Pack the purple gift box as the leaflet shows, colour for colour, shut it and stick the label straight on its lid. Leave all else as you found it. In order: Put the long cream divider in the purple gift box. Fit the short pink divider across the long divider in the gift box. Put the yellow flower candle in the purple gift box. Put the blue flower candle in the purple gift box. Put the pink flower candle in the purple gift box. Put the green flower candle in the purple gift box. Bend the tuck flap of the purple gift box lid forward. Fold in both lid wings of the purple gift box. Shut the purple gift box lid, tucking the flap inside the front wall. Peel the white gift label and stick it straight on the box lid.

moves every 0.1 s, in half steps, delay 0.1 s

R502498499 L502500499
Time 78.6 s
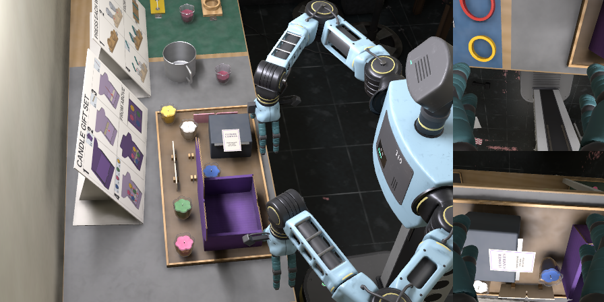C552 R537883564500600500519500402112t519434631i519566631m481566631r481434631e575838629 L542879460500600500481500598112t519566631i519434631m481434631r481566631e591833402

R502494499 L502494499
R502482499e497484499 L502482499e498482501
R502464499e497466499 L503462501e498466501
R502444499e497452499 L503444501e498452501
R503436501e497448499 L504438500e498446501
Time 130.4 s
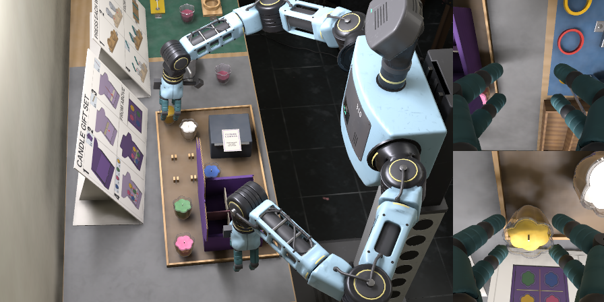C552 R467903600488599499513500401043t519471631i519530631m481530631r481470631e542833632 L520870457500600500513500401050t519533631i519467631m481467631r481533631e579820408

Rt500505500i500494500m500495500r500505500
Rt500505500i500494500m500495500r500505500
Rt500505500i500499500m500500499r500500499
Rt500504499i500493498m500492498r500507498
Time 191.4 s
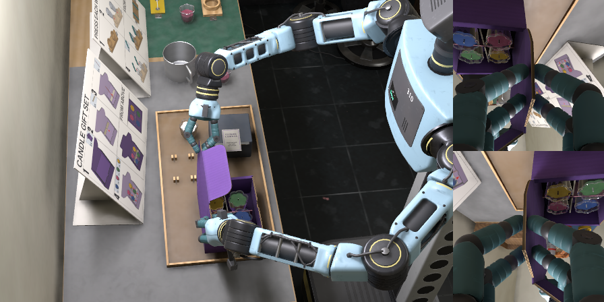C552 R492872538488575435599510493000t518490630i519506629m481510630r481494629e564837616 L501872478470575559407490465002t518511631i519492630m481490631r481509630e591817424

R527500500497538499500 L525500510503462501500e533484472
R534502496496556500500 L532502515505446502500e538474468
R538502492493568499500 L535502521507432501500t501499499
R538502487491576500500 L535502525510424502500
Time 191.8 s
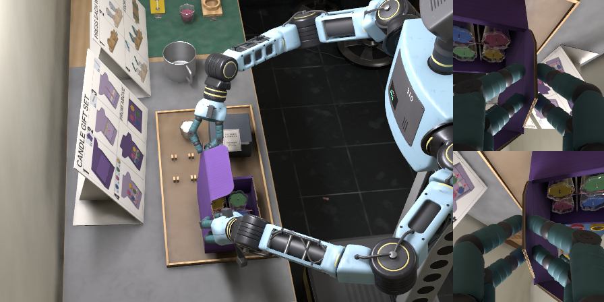C552 R496873538474574438595510472000t518490630i519506628m481510630r481494628e570839623 L504873479457574551417490445008t518513632i519489631m481489631r481511631e597813419

R536502482489578501500 L533502530511422504500t501497499
R531502478487580502500 L528502533512422505500t500496499
R530502474487582504500 L523502533513420507500
R529502472487582504500 L517500534512418510500t500496498
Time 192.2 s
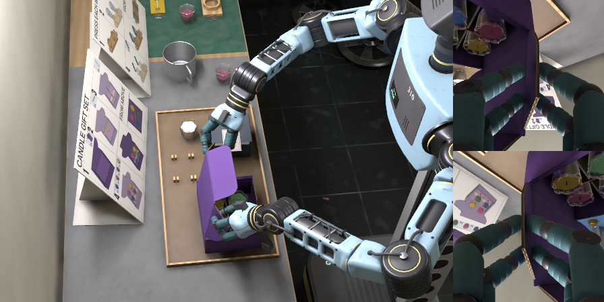C552 R501874536449571451575508434000t518489630i519505628m481509629r481494628e575846623 L509874483438572532448492415008t519513632i519489631m481489631r481511631e599814418

R526502471485582505500m500495499 L514500533513416512500t500496498
R523502470486582507500 L511500535512416514500
R524504472485580510500 L513502534513420516500t499496499e448558562
R525506474484574513500r500505498 L514504533512426519500
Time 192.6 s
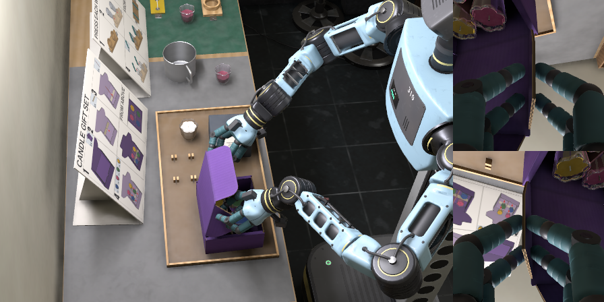C552 R504874532430567474538503407000t518490630i519505628m481509630r481493629e578855611 L511874487426567504491496401006t519512631i519489631m481489631r481512631e594824424

R528512479484562521500 L521510528511438526500
R533520486484548530500 L528518524506452535500
R543534496487528549500 L540534518498472550500
R551548504489510564500 L550548511492488564500
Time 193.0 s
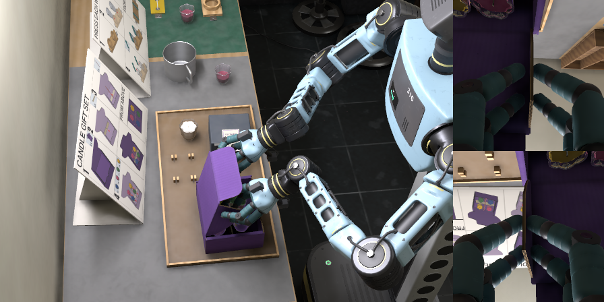C552 R508876530417555494505497400000t518490630i519505628m481509630r481493629e584862602 L514876491419555482524503403005t518511631i519489631m481489631r481511631e590833433

R552560510494496572500 L553558507487502572500
R547564510497488571500 L550560506483510569500e525558528
R538556508500486558500 L538552505484512557500
R527544504501488542500 L527540504487510540500
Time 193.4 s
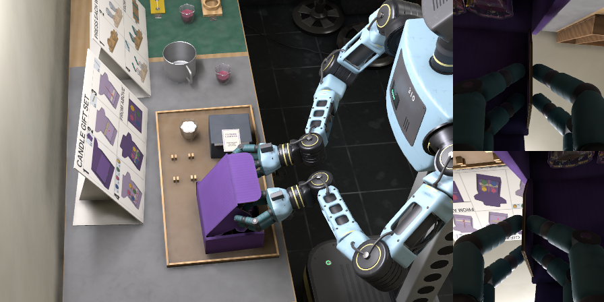C552 R515884531402520493506495400000t518490630i519505628m481509630r481493629e593865608 L521884492404520479522505403005t518510631i519489631m481489631r481511631e594843437

R516526501501494524500 L517524503492506524500t501499500
L510510502
Rt500503499r500506497
Lt500499500
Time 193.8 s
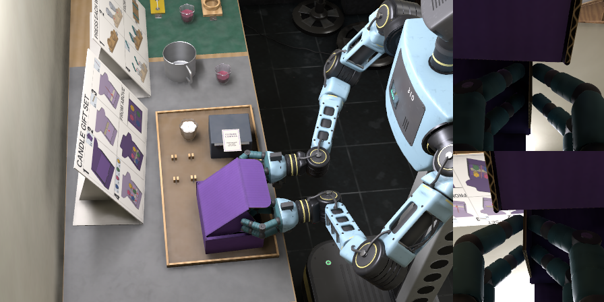C552 R517888532401506489511496401000t518490630i519506628m481509630r481493629e594865608 L523888492402505482518504402005t519511631i519489631m481489631r481511631e595846439

R503500501
hold
Lt500499499
L504498500t500504499i500495500m500495500r500505500
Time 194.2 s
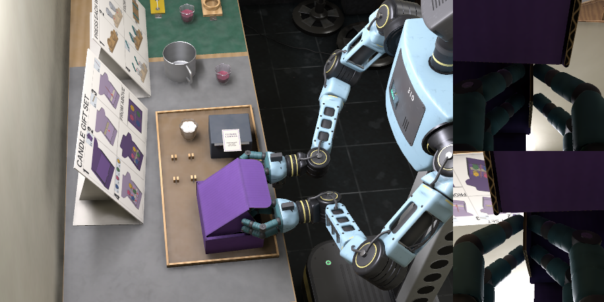C552 R517888532401506489511496401000t518490630i519506629m481508630r481493629e594865608 L523888492402505482518504402006t519511632i519489631m481489631r481511631e595846439

L507498501t500505499
Rt500502500m500497499 L520498504t500505499
L532498506t500503499
L549496509t500501500
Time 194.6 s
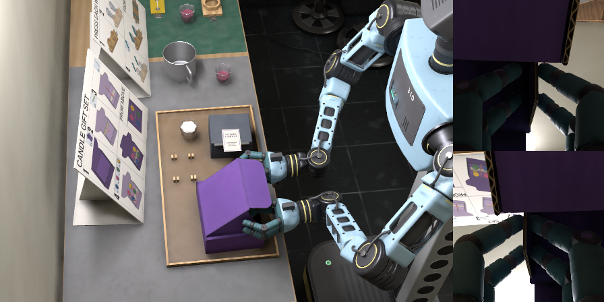C552 R518888532401506489511496401000t518490630i519506629m481509630r481493629e594865608 L525888492402506482518504402016t519516631i519485631m481484631r481516631e596846438

Ri500498499m500498499r500505498 L563494509t500500501
Rt500501499i500499499m500499499r500503498 L564492495t500499501
Ri500501500r500502499 L556488465e524486463
Rm500500499r500501499 L543480434504496498500t500512500i500487500m500487500r500513500e528468444
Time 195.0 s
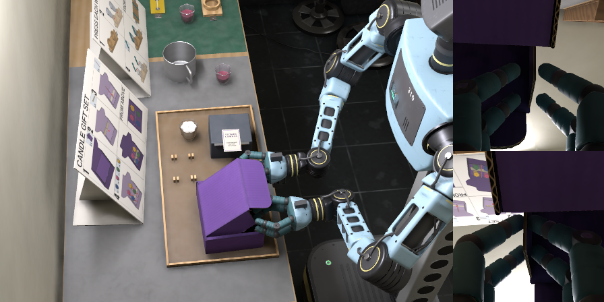C552 R518888532401506489511496401000t518490630i519507629m481509630r481493629e594865608 L534887493402506482518504402016t519517631i519484631m481484631r481516631e599846436

Rt500501500i500499500m500498500r500503499 L531468415511490495500t500518500i500482500m500482500r500518500e535454431
Rt500503499i500496498m500496498r500506497 L525448420520480486500t500516500e535452436
Ri500495498m500495498 L521428445533468477500e523460453
Rt500504499r500507497 L514416475544460467500e501472479
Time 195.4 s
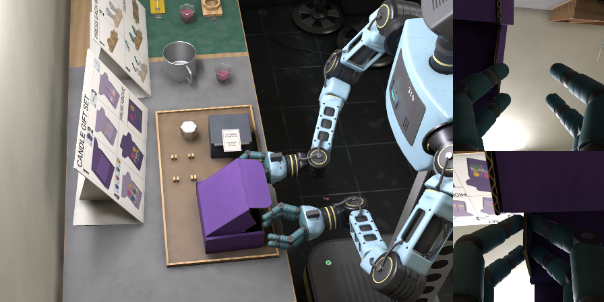C552 R517888532401506489511496401000t518490630i519506628m481509630r481492629e594865608 L539882480404512477524509403048t519533631i519469631m481468632r481532632e604839425

L500414500549454464500
Rm500496499 L486418521550452462500
Rt500503499 L475424535552452461500
Rt500502499i500497499m500497499r500505498 L470434544552454461500
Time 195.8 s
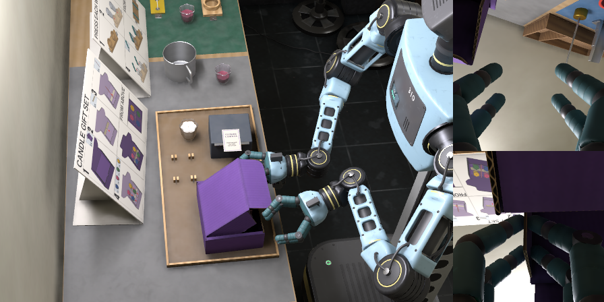C552 R518888532401506489511496401000t518491630i519506628m481509630r481493629e594865608 L539869479417540461551526418052t519534631i519466631m481466631r481534631e599838428

Rm500498499r500504498 L470444547550456462500e409464559
Rt500501500i500499500r500503499 L471454546548458462500e402422549
Rm500499500 L472458547548456462500e407406542
L473462549550454462500e426416544
